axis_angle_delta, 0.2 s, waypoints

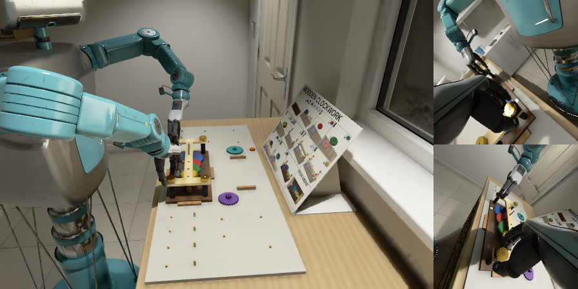R 386 -133 93, -1 0 -100, 48 88 0, 37, tips 15 20 124, 24 72 125, 6 73 125. L 389 136 94, 0 0 -100, 15 99 0, 37, tips 15 -21 125, 24 -73 126, 7 -73 126. Base. Camera 480 -863 564, 5 89 -45, 100 -6 -1

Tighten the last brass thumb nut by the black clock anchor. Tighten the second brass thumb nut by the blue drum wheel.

right position: 0.2 -0.1 0.1; rotation: 0.00 0.00 1.00 10.5; thumb: 0.0 0.0 0.0; index: 0.0 0.0 0.0; middle: 0.0 0.0 0.0
left position: 0.0 0.1 0.0; rotation: -0.03 -0.04 1.00 10.5; gripper: 3.8; thumb: 0.0 0.0 0.0; index: 0.0 0.0 0.0; middle: 0.0 0.0 0.0
base: 0.0 0.0 0.0
